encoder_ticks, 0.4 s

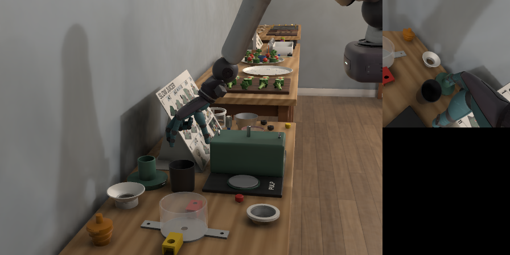R joints -19 63 -1 92 -3 -12 4, 600 193 146, -1 0 -100, 95 31 -1, 93, tips 15 -7 124, 24 101 125, 6 101 125, -10 41 66, -21 39 60. Torso joints 840. Base. Camera 275 1449 603, 23 -92 -30, -97 -24 -3
1833,2767,2036,3095,2016,1912,2091,93,15,-7,124,24,101,125,6,101,125,-10,41,66,-21,39,60,840,0,0,2048

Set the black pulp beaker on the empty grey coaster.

1791,2842,2022,2995,2041,1933,2095,93,15,-7,124,24,101,125,6,102,125,-10,41,66,-21,39,60,840,0,0,2048
